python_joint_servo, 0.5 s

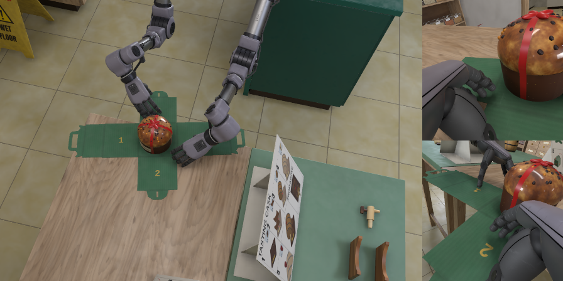R joints 21 -7 99 36 -97 -19, 517 -81 19, -23 36 -90, 76 64 6, 89, tips 15 -5 125, 25 99 125, 5 99 125, -15 99 122, -39 97 106. L joints 44 -2 61 38 -79 -20, 664 114 22, -18 -40 -90, -86 50 -5, 90, tips 15 6 124, 25 -99 125, 5 -100 125, -15 -99 122, -38 -96 106. Torso joints 399. Base. Camera 1381 408 1488, -47 -13 -87, -35 94 5
right.servo_j([0.358, -0.123, 1.732, 0.625, -1.686, -0.330])
right.gripper.move(0.089)
right.move_thumb(0.015, -0.005, 0.125)
right.move_index(0.025, 0.099, 0.125)
right.move_middle(0.005, 0.099, 0.125)
right.move_ring(-0.015, 0.099, 0.122)
right.move_little(-0.039, 0.097, 0.106)
left.servo_j([0.760, -0.028, 1.071, 0.663, -1.373, -0.346])
left.gripper.move(0.090)
left.move_thumb(0.015, 0.006, 0.124)
left.move_index(0.025, -0.099, 0.125)
left.move_middle(0.005, -0.100, 0.125)
left.move_ring(-0.015, -0.099, 0.122)
left.move_little(-0.038, -0.096, 0.106)
torso.move(0.399)
base.move(0.000, 0.000, 0.000)

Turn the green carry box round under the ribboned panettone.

right.servo_j([0.368, -0.111, 1.752, 0.632, -1.710, -0.314])
right.gripper.move(0.090)
right.move_thumb(0.015, -0.006, 0.125)
right.move_ring(-0.015, 0.101, 0.121)
right.move_little(-0.038, 0.097, 0.106)
left.servo_j([0.772, -0.032, 1.060, 0.659, -1.375, -0.342])
left.gripper.move(0.091)
left.move_ring(-0.015, -0.101, 0.122)
left.move_little(-0.038, -0.097, 0.106)
